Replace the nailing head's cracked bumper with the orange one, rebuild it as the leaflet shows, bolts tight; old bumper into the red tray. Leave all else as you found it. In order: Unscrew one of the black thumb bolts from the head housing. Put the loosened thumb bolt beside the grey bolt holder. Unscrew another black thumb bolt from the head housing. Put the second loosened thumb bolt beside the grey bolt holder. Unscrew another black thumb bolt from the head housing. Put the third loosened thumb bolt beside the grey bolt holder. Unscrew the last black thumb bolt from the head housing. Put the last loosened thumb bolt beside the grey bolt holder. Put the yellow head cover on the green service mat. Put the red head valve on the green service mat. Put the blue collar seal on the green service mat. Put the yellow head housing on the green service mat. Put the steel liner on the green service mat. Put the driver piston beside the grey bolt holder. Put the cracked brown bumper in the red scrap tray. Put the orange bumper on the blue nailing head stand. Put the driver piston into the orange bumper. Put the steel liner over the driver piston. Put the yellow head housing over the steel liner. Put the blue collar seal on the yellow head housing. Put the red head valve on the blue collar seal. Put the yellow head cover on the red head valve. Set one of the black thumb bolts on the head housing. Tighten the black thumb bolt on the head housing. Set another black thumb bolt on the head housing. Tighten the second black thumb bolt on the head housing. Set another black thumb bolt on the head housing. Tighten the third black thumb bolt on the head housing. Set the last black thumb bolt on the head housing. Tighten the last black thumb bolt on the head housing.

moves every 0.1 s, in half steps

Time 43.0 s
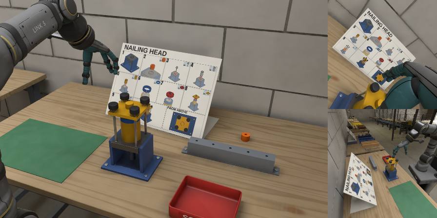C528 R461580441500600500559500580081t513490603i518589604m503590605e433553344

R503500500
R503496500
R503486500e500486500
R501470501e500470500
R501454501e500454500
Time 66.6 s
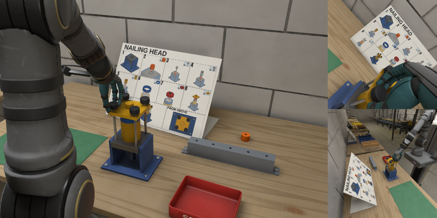C528 R470600436499600498542502591031t513518604i520561606m505561605e466518342

R505496504503614498500
R504498502502628499500
R503500501500638500500
R502500499499642498500
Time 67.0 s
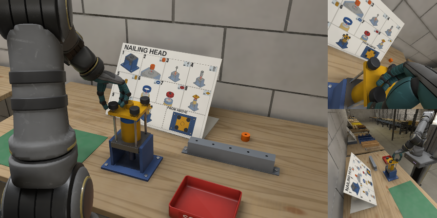C528 R470599437499600500591501540031t513518604i520561606m505561605e464521353

R502500499499644498500
R502502499497638499500
R500502500498622501500
R499502498498596501500
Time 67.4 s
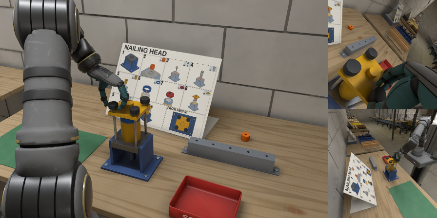C528 R470599437500600501592500461031t513518604i520561606m505561605e461531371

R501500497498560501500
hold
hold
R503500501500500500500
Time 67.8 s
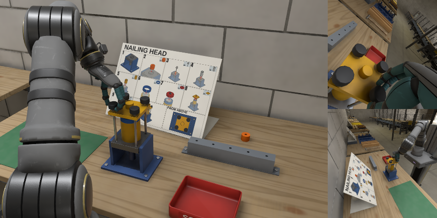C528 R470599437500600500578500438031t513518604i520561606m505561605e461535376

R503500501
Rt500503500i500495500m500497500
Rt500505500i500494500m500495500
R502498499500496500500i500494500m500495500
R502498499500492500500t499504500i500493500m500495500
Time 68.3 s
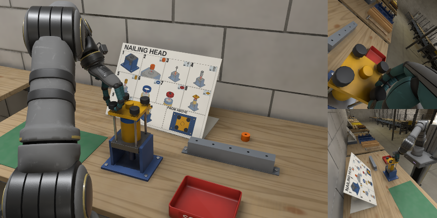C528 R470599437500600500579500439024t513521604i520557606m505558605e461535376

R502500499500482500500t500502499i500497499m500499499
R502500499500460500500t500509498i499495498m500496498
R500500500500434500500t501515496i499493497m500494497
R502498499500404500500t501516496i499492498m500493498
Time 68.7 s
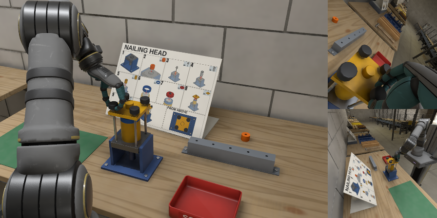C528 R470600437500600500590500456021t514522604i520555605m505556605e460532372

R502498499500382500500i499491498
R502498499500370500500
R502498499500366500500
R502498499500366500500t500516495
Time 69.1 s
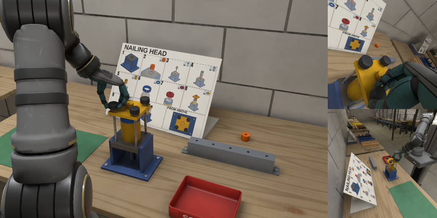C528 R470599437500600500596500527020t514522604i521554606m506556605e463522357

R502498499500368500500
R502498499500378500500
R502500499501390502500
R502500499501402502500
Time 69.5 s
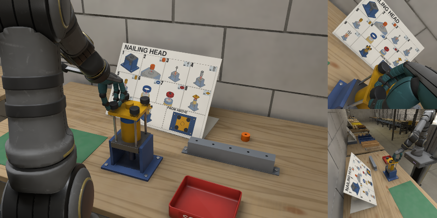C528 R470599437500600499552500586020t514523604i521555606m506556605e465518343

R503500501501414502500
R504500500501424502500
R506500501501430502500
R506500501498426501500
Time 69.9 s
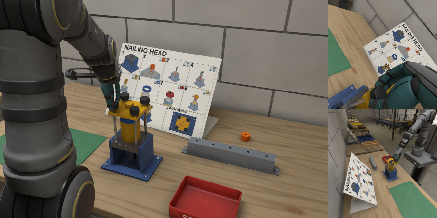C528 R470599437501600500505500600020t513523604i521555606m506557605e467518340

R504500502498420501500
R502498503499412503500
R502498503500400504500
R502498503500386504500
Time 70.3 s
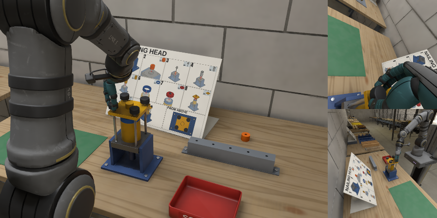C528 R470599437502600499463501593020t514523604i521555606m506557605e470519345

R502498503500374504500
R502498503499366503500
R502498503499364503500
R502498503499364503500
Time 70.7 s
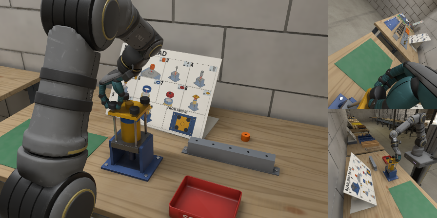C528 R470599437501600500406501534020t514523604i521555606m506556605e479525359

R501498502499364503500
R501498502498366501500
R501498502498376501500
R501498502497394499500
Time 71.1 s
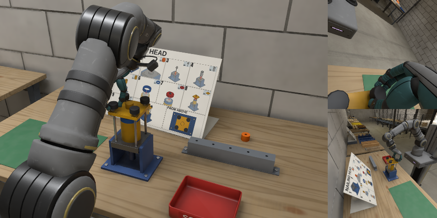C528 R470599437500600501407501465020t514523604i521555606m506556605e483537375

R501498502498426501500
R501498502497460499500
hold
hold
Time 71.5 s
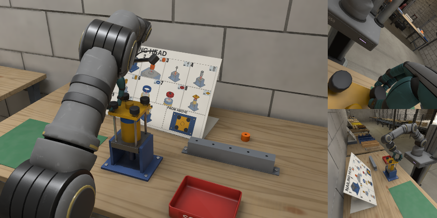C528 R470599437500600500429500429020t514523604i521555606m506556605e481543380

hold
R501498502500514500500t500510497i498493498m500495498
R501498502500532500500t500503499i500498499m500498499
R500498500500570500500t500499500i500501500m500501500
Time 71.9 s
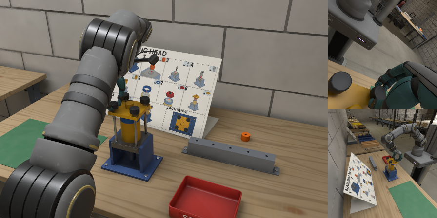C528 R470599437500600500425501434021t514522604i521556606m506557605e481542379

R500498500500606500500t500499500i500501500m500501500
R500498500499632503500t500498500i500502500m500502500
R502498499499642503500t500498500i500502500m500503500
R502498499499644503500t501497500i500504500m500503500
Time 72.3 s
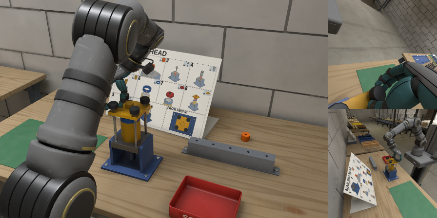C528 R470599437501600500400501496026t514519604i521558606m506559605e482531367

R502498499500642500500t501497500i500503500
R503498501500642500500t500498500i500503500
R503498501501640502500t499500500i499502500
R503498501501626502500i499501500
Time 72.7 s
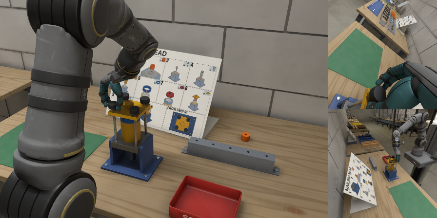C528 R470600437501600499431501572031t514517604i521562606m506561605e474521351

R502498499501612502500
R500498500500598500500t499500500i500499499
R500498500502588499500
R499498503502578499500
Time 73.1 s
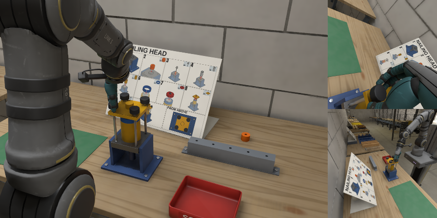C528 R470600436500600499487501599031t513518604i520561605m506561605e468518342

R499498503503572501500
R499498503501572502500
R501498502500580500500
R504498502500590500500
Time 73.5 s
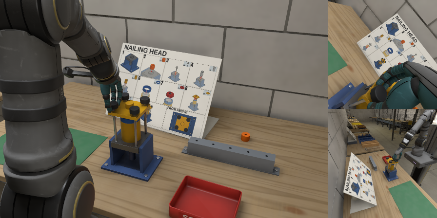C528 R470600436499600499530501595031t513518604i520561605m506561605e466518341

R505496504502600499500
R505496504502614499500
R502498503501628497500
R501500502501638497500
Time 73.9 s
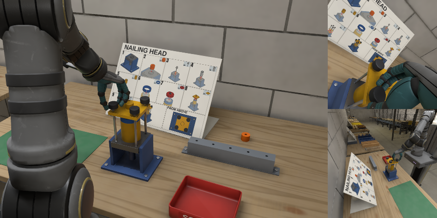C528 R470599437499600500581501558031t513518604i520561605m506561605e465520349

R502500499499642498500
R502500499499642498500
R501500497497638499500
R499502498497622499500
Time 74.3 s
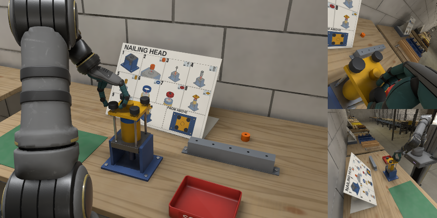C528 R470599437500600501599500488031t513518604i520561605m506561605e461528367

R501502497497596499500
R502502499498558501500
R502500499500528500500
hold
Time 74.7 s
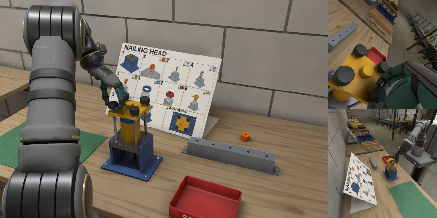C528 R470599437500600500579500439031t513518604i520561605m506561605e461535376

hold
hold
R503500501498498501500t500503500i500498500m500497500
R503500501498496501500t500504500i500496500m500495500
R502500499500492500500t500504500
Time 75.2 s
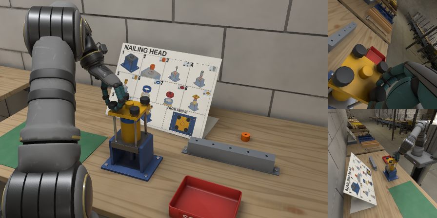C528 R470599437500600500579500439027t513520604i520559605m506559605e461536376

R502500499500484500500t500504500i500496500m500495500
R502498499501462502500t500499500i500496500m500500499
R502498499501438502500
R502498499501406502500t500503499i499500500m500497499
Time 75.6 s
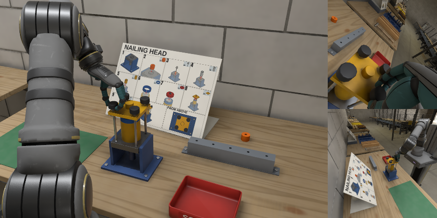C528 R470599437500600500589500455024t513520604i521556605m506558605e461532372

R502498499500384500500t500510498i499498499m499494499
R502498499500370500500t500513497i499495498m499492498
R502498499500366500500t500514497i499494499
R502498499500366500500t500515496m500492497
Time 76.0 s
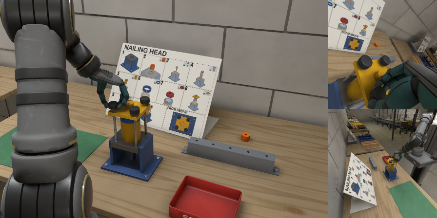C528 R470599437500600500597501526021t514522604i520555605m505556605e463523357

R502498499500368500500i499494499
R502498499503378501500
R502500499501388502500
R502500499501400502500
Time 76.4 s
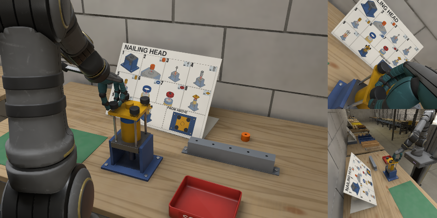C528 R470599437500600499553501585020t514523604i520555605m505556605e465518343

R503500501500412500500
R504500500501424502500
R504500500501430502500
R506500501501428502500
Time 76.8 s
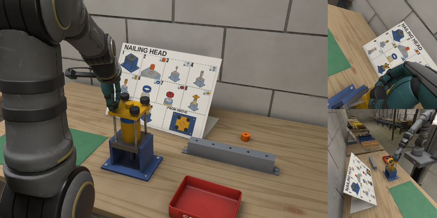C528 R470599437501600500506500600020t514523604i520556605m505556605e467518340

R504500502499420503500
R504498502499414503500t498514496i499493498
R502498503499402503500
R502498503501386502500
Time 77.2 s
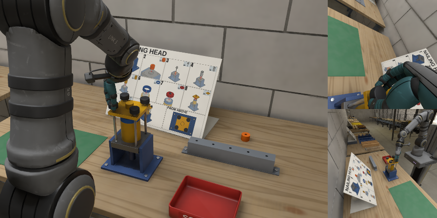C528 R470599437501600499458501591020t514523604i520556605m505556605e470519345

R502498503500374504500
R502498503500366504500
R502498503499364503500
R502498503499364503500
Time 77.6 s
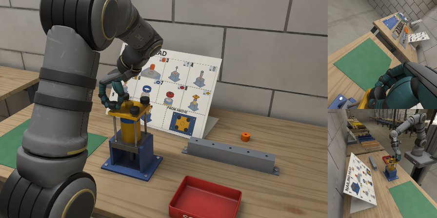C528 R470599437501600501406501535020t514522604i520555605m505556605e479525359

R501498502498364501500
R501498502498366501500t497514496
R501498502498376501500
R501498502498392501500
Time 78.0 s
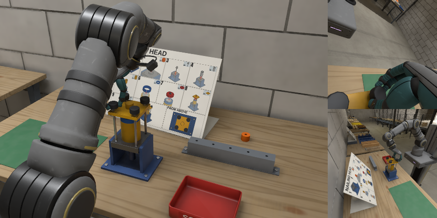C528 R470599437501600501409501458020t514523604i520555605m505556605e483537374

R501498502498422501500
R501498502498456501500
hold
hold
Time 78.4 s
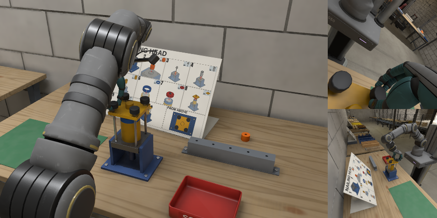C528 R470599437500600501429500429020t513523604i520555605m505556605e481543380

hold
R501500502497514499500t498511497i499495499m500493498
R501500502497532499500t499504499i500498499m500498499
R501498502498572501500t500499500i500501500m500501500
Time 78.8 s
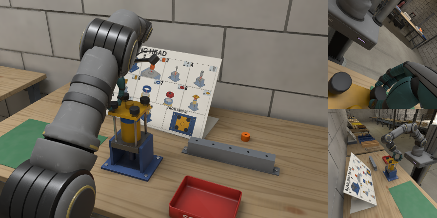C528 R470599437500600500425500434021t513522604i520556605m505557605e482542379

R499498503500606500500t501499500m500501500
R500498500500632500500t500498500i500502500m500501500
R500498500500640500500t500498500i500502500m500502500
R502498499499644503500t501497500i500503500m500503500
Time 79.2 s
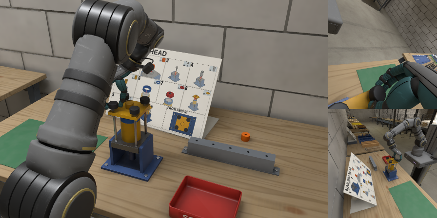C528 R470599437501600500400501496026t513520604i521558605m505558605e482531367

R502498499499644503500t501497500
R502498499501644502500
R502498499501640502500t500499500
R502498499501626502500
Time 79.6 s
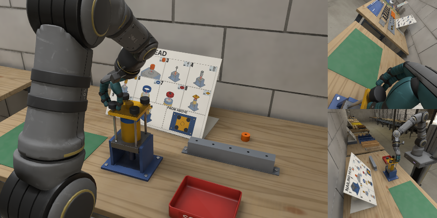C528 R470599437501600500424501565031t513517604i520561605m505561605e474521350

R503498501501612502500t499500500
R503498501500598500500
R501498502500588500500
R499498503502578499500
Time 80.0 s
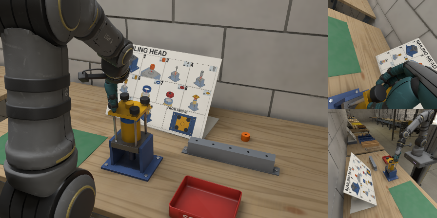C528 R470599436500600499487501599031t513517604i520561605m505561605e468518342

R499498503502572499500
R499498503503572501500
R501498502500580500500
R504498502502590499500
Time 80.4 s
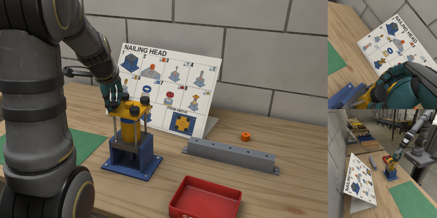C528 R470599436499600499530501595031t513517604i520561605m505561605e466518341

R504496502502600499500
R504496502502614499500
R504498502502628499500
R504500502501638497500
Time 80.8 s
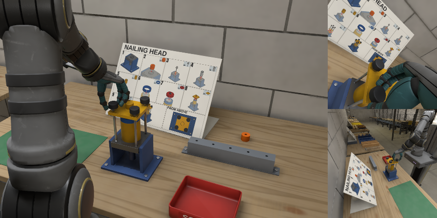C528 R470599437499600500581501558031t513517604i520561605m505561605e465520349

R503500501499642498500
R502500499499644498500
R501500497497638499500
R499502498497622499500
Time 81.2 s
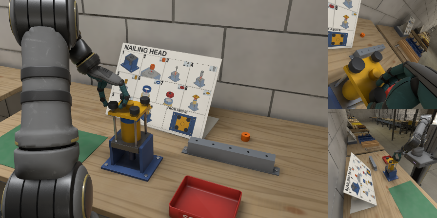C528 R470599437500600501598500478031t513517604i520561605m505561605e462528367

R499502498498596501500
R500502500498558501500
R502500499498528501500
hold
